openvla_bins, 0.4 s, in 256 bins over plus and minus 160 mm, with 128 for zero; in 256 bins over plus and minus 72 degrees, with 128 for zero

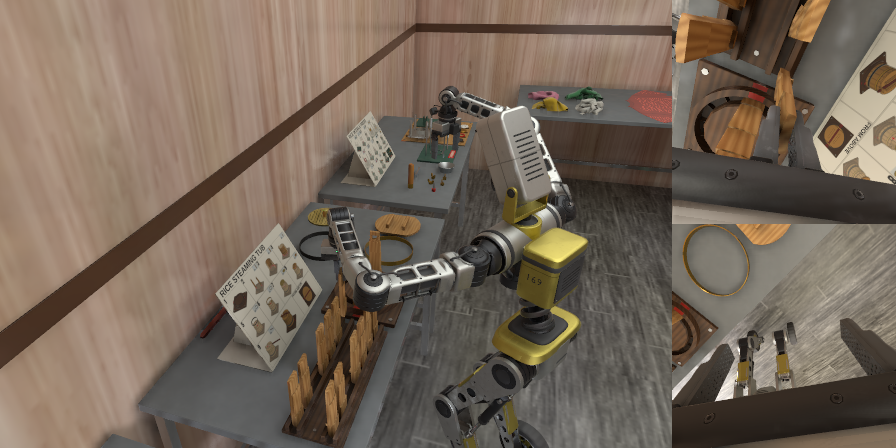R 410 -274 1885, 4 87 50, 76 -35 54, 110. L 16 163 1571, 4 87 49, -99 -5 16, 10. Base. Camera 1117, -4 -87 -50

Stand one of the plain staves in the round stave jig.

128 128 128 128 128 128 255 131 91 192 125 66 93 0 128 128 128
